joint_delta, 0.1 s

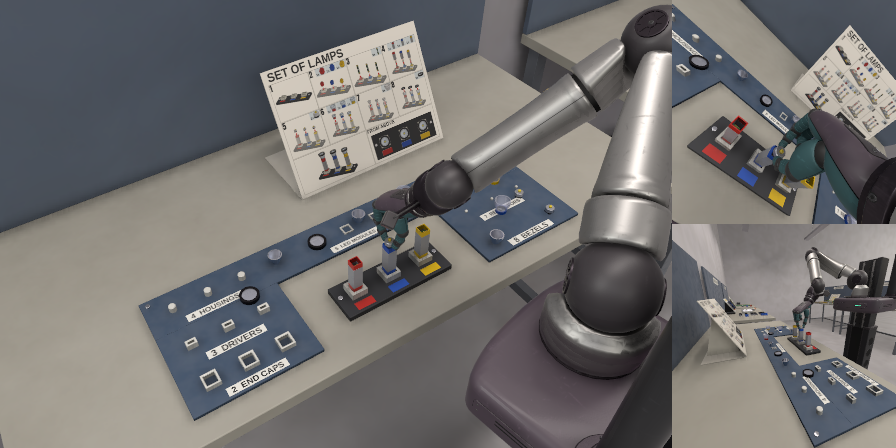R joints 62 60 64 129 -129 43 95, 473 -29 108, 1 0 -100, 100 -6 1, 7, tips 15 31 124, 15 60 125, 7 45 63, -10 42 56, -22 41 51. Torso joints 806. Camera -89 574 962, 55 -46 -70, -67 -75 -3

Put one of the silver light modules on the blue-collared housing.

R499502500500497502502493t500508498i501492497m500499500r500500500l500500500
